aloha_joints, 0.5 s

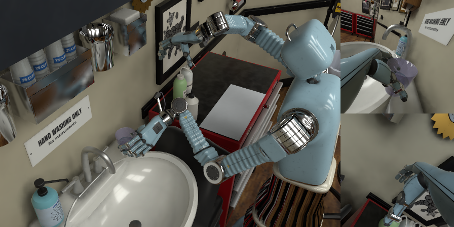R joints 105 48 -54 101 61 -97 70, 599 -14 311, 0 0 -100, 100 0 0, 108, tips 16 23 126, 25 155 127, 7 155 127, -11 156 122, -28 156 103. L joints 43 12 -11 93 -50 -103 123, 644 294 86, 81 15 -57, 18 -98 0, 71, tips 16 -44 128, 25 -132 127, 6 -131 127, -11 -127 122, -28 -128 107. Torso joints 308. Camera 39 1053 988, 37 -69 -62, -87 -49 1
[0.759, 0.202, -0.191, 1.629, -0.869, -1.791, 2.148, 0.66, 0.016, -0.044, 0.128, 0.025, -0.132, 0.127, 0.006, -0.131, 0.127, -0.011, -0.127, 0.122, -0.028, -0.128, 0.107, 1.829, 0.833, -0.942, 1.770, 1.060, -1.701, 1.218, 1.00, 0.016, 0.023, 0.126, 0.025, 0.155, 0.127, 0.007, 0.155, 0.127, -0.011, 0.156, 0.122, -0.028, 0.156, 0.103, 0.308]

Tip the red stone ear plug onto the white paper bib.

[0.481, 0.328, -0.034, 2.154, -0.620, -1.766, 1.704, 0.52, 0.016, -0.051, 0.129, 0.024, -0.124, 0.127, 0.007, -0.127, 0.127, -0.011, -0.125, 0.122, -0.028, -0.128, 0.107, 1.830, 0.834, -0.942, 1.772, 1.059, -1.702, 1.219, 1.00, 0.016, 0.023, 0.126, 0.025, 0.155, 0.127, 0.007, 0.155, 0.127, -0.011, 0.156, 0.122, -0.028, 0.156, 0.103, 0.308]
